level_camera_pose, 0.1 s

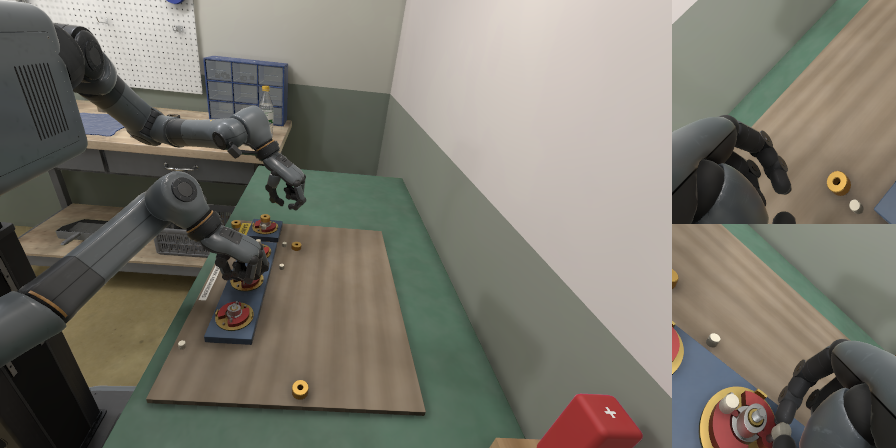R -144 462 525, 4 100 -4, 100 -4 1, 1, tips 17 32 107, 25 55 109, 6 45 64, -13 42 57. L -90 404 756, 0 100 0, -97 0 25, 5, tips 17 -31 107, 25 -62 109, 6 -43 74, -13 -40 67. Base. Camera 512, 5 51 86, 100 -10 0
R464616381504600496600496501001t500500500i500500500m500500500r500500500 L478601439500600500403500525005t500500500i500500500m500500500r500500500 B500500500

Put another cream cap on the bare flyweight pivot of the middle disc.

R464617381505600496600495501000t501504498i500495498r500499500
